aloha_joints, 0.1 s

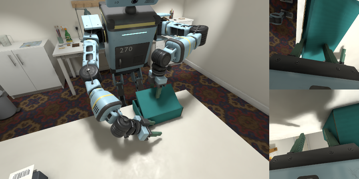R joints 89 18 -84 36 -40 64 -97, 633 -78 837, 0 85 -53, -100 -1 0, 59. L joints 115 13 -99 91 -87 77 -12, 480 -11 938, 1 -9 -100, 100 0 1, 58. Torso joints 444. Base. Camera 954 -304 1391, -74 27 -62, 36 93 -2
[1.999, 0.227, -1.721, 1.585, -1.527, 1.338, -0.216, 0.52, 1.548, 0.307, -1.460, 0.636, -0.700, 1.120, -1.689, 0.53, 0.444, 0.000, 0.000, 0.000]

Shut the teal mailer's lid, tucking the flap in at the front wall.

[1.995, 0.222, -1.723, 1.568, -1.529, 1.335, -0.227, 0.55, 1.547, 0.307, -1.460, 0.639, -0.701, 1.119, -1.689, 0.54, 0.443, 0.000, 0.000, 0.000]
